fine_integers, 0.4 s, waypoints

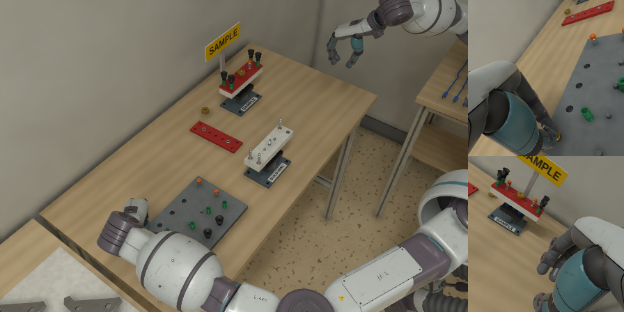R 691 -115 239, 0 0 -100, 99 15 0, 28, tips 21 34 153, 34 82 155, 9 82 154. L 740 713 58, 7 -6 -100, -80 59 -9, 0, tips 21 -45 153, 25 -68 155, 9 -54 81. Camera 92 997 1123, 47 -47 -75, -71 -71 0
69056,-11489,23911,-20475,-23773,28,2825,2104,3375,15303,3408,8245,15495,931,8235,15447,73970,71278,5805,-13965,27681,-1325,0,2127,-4506,15300,2454,-6833,15490,906,-5399,8089

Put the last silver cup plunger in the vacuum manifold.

69041,-11492,23925,-20476,-23773,22,2869,2107,3385,15304,3405,8251,15493,929,8241,15443,74157,68384,11084,-13860,27772,-1198,24,2222,-5285,15044,2554,-6029,15192,907,-5596,7834
